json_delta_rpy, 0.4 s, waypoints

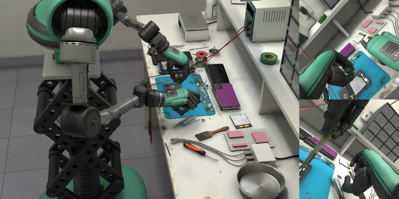R 398 -94 815, 62 1 -79, 79 2 62, 16, tips 17 25 106, 17 68 107, 6 44 74, -10 41 66, -21 39 60. L 356 7 885, 3 0 -100, -98 21 -2, 4, tips 14 -38 124, 24 -57 125, 6 -57 124, -11 -43 56, -22 -42 51. Base. Camera 75 -1509 1888, 9 81 -58, 99 -12 -1

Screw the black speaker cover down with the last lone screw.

{"right": {"position": {"x": 0.2, "y": 0.2, "z": 0.3}, "thumb": {"thumb_x": 0.0, "thumb_y": -0.5, "thumb_z": 0.6}, "index": {"index_x": 0.2, "index_y": 0.0, "index_z": 0.4}, "middle": {"middle_x": 0.0, "middle_y": 0.0, "middle_z": -0.8}, "ring": {"ring_x": 0.0, "ring_y": 0.0, "ring_z": 0.1}, "little": {"little_x": 0.1, "little_y": 0.2, "little_z": -0.2}}, "left": {"position": {"x": 0.1, "y": 0.1, "z": -1.0}, "rotation": {"roll": 0.1, "pitch": -0.2, "yaw": -7.5}, "grip": 0.00, "thumb": {"thumb_x": 0.9, "thumb_y": -13.5, "thumb_z": -5.0}, "index": {"index_x": -1.5, "index_y": 6.6, "index_z": -2.7}, "middle": {"middle_x": -0.1, "middle_y": 5.9, "middle_z": -2.9}, "ring": {"ring_x": 0.5, "ring_y": 0.6, "ring_z": 0.9}, "little": {"little_x": 0.4, "little_y": 0.0, "little_z": -0.1}}, "base": {"forward": -0.2, "left": 0.0, "turn_left": 0.0}}
